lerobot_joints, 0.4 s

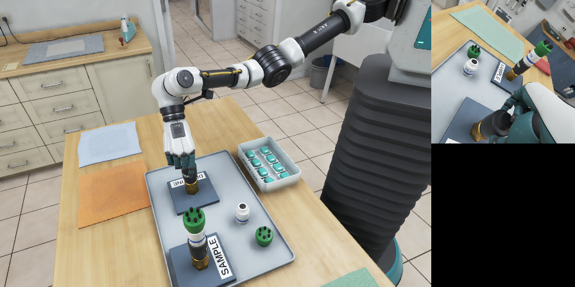R joints 49 38 50 59 -89 -65, 549 -487 123, 0 0 -100, 70 71 0, 25, tips 15 19 125, 15 74 125, 6 43 74, -10 40 66, -22 40 59. Torso joints 429. Base. Camera 970 -123 656, -65 -42 -64, -51 86 -5
{"j1.pos": 48.5, "j2.pos": 37.7, "j3.pos": 50.2, "j4.pos": 58.8, "j5.pos": -88.6, "j6.pos": -65.3, "grip.pos": 26, "thumb_x.pos": 15.1, "thumb_y.pos": 18.6, "thumb_z.pos": 124.6, "index_x.pos": 15.1, "index_y.pos": 74.0, "index_z.pos": 125.4, "middle_x.pos": 6.1, "middle_y.pos": 43.1, "middle_z.pos": 74.1, "ring_x.pos": -10.1, "ring_y.pos": 39.9, "ring_z.pos": 65.8, "little_x.pos": -21.8, "little_y.pos": 39.5, "little_z.pos": 59.0, "t1.pos": 428.5, "forward.pos": 0.0, "left.pos": 0.0, "turn_left.pos": 0.0}

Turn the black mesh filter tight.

{"j1.pos": 38.6, "j2.pos": 39.6, "j3.pos": 64.7, "j4.pos": 57.5, "j5.pos": -81.5, "j6.pos": -45.3, "grip.pos": 8, "thumb_x.pos": 15.9, "thumb_y.pos": 38.1, "thumb_z.pos": 120.5, "index_x.pos": 17.0, "index_y.pos": 55.1, "index_z.pos": 121.0, "middle_x.pos": 6.1, "middle_y.pos": 43.1, "middle_z.pos": 69.9, "ring_x.pos": -10.1, "ring_y.pos": 39.9, "ring_z.pos": 62.8, "little_x.pos": -20.6, "little_y.pos": 40.5, "little_z.pos": 55.7, "t1.pos": 428.5, "forward.pos": 0.0, "left.pos": 0.0, "turn_left.pos": 0.0}
